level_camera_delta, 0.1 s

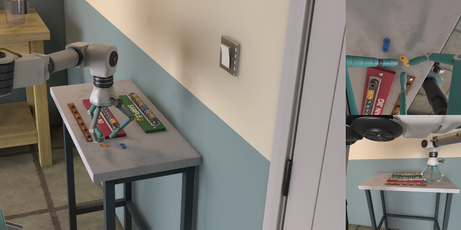R -194 754 1466, -1 100 1, -98 0 -18, 28, tips 0 -20 167, 18 10 167, -18 11 168. Base. Camera 756, 1 40 92, 100 -3 0

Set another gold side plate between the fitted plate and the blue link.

R500506500500497499499t500499500i500500500m500500500 B500500500
